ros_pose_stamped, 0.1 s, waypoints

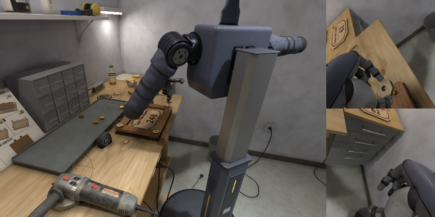R 453 -430 163, 0 0 -100, 98 19 0, 18, tips 15 24 125, 15 69 126, 6 44 74, -9 40 66, -21 39 60. L 421 43 97, -1 0 -100, -77 64 1, 17, tips 16 -26 124, 15 -70 125, 7 -45 63, -10 -43 56, -22 -42 51. Base. Camera -552 576 586, 80 -40 -45, -43 -90 4
right_pose: {position: {x: 0.4527, y: -0.4303, z: 0.1629}, orientation: {x: -0.635, y: -0.773, z: -0.001, w: 0.000}}
right_gripper: {position: 0.0175}
right_thumb: {thumb_x: 0.0152, thumb_y: 0.0241, thumb_z: 0.1245}
right_index: {index_x: 0.0154, index_y: 0.0695, index_z: 0.1256}
right_middle: {middle_x: 0.0059, middle_y: 0.0438, middle_z: 0.0743}
right_ring: {ring_x: -0.0095, ring_y: 0.0397, ring_z: 0.0656}
right_little: {little_x: -0.0213, little_y: 0.0389, little_z: 0.0599}
left_pose: {position: {x: 0.4209, y: 0.0434, z: 0.0966}, orientation: {x: 0.424, y: -0.906, z: -0.002, w: 0.004}}
left_gripper: {position: 0.0165}
left_thumb: {thumb_x: 0.0161, thumb_y: -0.0256, thumb_z: 0.1242}
left_index: {index_x: 0.0155, index_y: -0.0695, index_z: 0.1252}
left_middle: {middle_x: 0.0066, middle_y: -0.0447, middle_z: 0.0628}
left_ring: {ring_x: -0.0102, ring_y: -0.0427, ring_z: 0.0555}
left_little: {little_x: -0.0219, little_y: -0.0418, little_z: 0.0508}
base: {forward: 0.0000, left: 0.0000, turn_left: 0.000}

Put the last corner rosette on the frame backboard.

right_pose: {position: {x: 0.4528, y: -0.4302, z: 0.1629}, orientation: {x: -0.631, y: -0.776, z: 0.003, w: -0.002}}
right_gripper: {position: 0.0177}
right_thumb: {thumb_x: 0.0150, thumb_y: 0.0245, thumb_z: 0.1246}
right_index: {index_x: 0.0150, index_y: 0.0689, index_z: 0.1256}
right_middle: {middle_x: 0.0059, middle_y: 0.0439, middle_z: 0.0746}
right_little: {little_x: -0.0205, little_y: 0.0390, little_z: 0.0581}
left_pose: {position: {x: 0.4203, y: 0.0436, z: 0.0765}, orientation: {x: 0.425, y: -0.905, z: 0.000, w: 0.001}}
left_gripper: {position: 0.0022}
left_thumb: {thumb_x: 0.0172, thumb_y: -0.0371, thumb_z: 0.1213}
left_index: {index_x: 0.0171, index_y: -0.0579, index_z: 0.1233}
left_middle: {middle_x: 0.0066, middle_y: -0.0448, middle_z: 0.0628}
left_ring: {ring_x: -0.0105, ring_y: -0.0422, ring_z: 0.0561}
left_little: {little_x: -0.0211, little_y: -0.0410, little_z: 0.0514}
